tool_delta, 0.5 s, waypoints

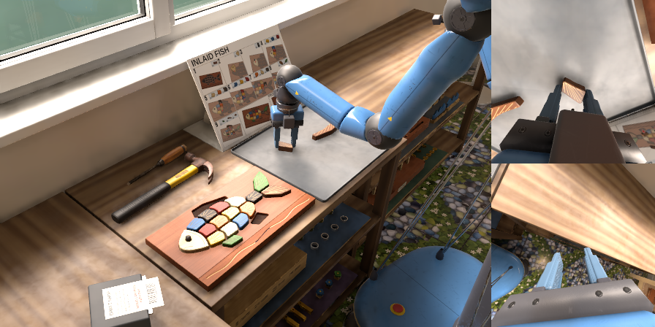R 666 676 1548, -19 88 44, 16 -42 89, 42. L 134 849 1273, 0 100 0, -100 0 -9, 43. Base. Camera 876, 1 59 81, 100 -1 0

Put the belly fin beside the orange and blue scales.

R500500500 L512504466500500508494 B500500500
